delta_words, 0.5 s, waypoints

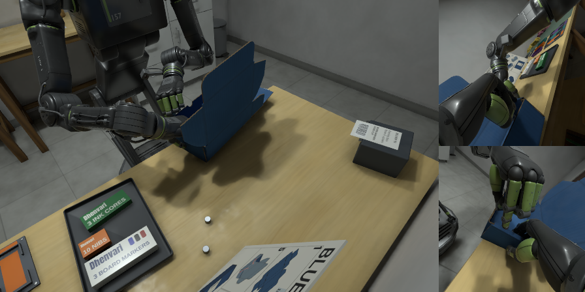R -129 512 540, 10 99 11, 70 -14 70, 16, tips 15 44 122, 21 74 125, 4 76 125, -12 78 121, -27 77 109. L -161 461 582, 18 81 -56, 16 54 83, 0, tips 22 -44 81, 17 -50 125, 6 -44 74, -10 -41 66, -23 -39 60. Base. Camera 1327, -3 70 72, 100 5 0

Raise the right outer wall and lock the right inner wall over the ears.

R right 3 up 1 away 2 tipaway 0 close 16t506529484i499481495m500485496r500495499l500498500 L right 6 down 19 away 6 tipaway 2t500500500i505521490m500500500r500501501l500500501 B500500500
